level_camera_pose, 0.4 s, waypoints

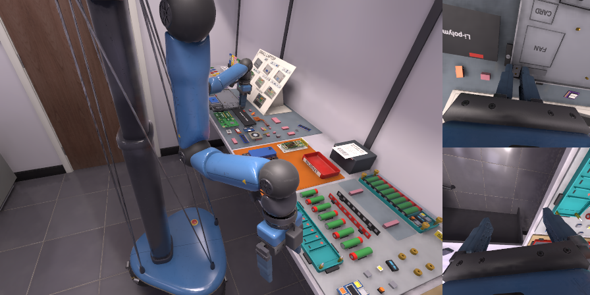R 155 513 270, 16 97 -20, 78 0 63, 94. L 144 574 1246, 0 100 0, -32 0 95, 17. Base. Camera 602, 2 59 81, 100 -3 0
R539628317516597480578500563094 L536643562500600500468500595017 B500500500

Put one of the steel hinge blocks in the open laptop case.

L536642562500600500468500595029
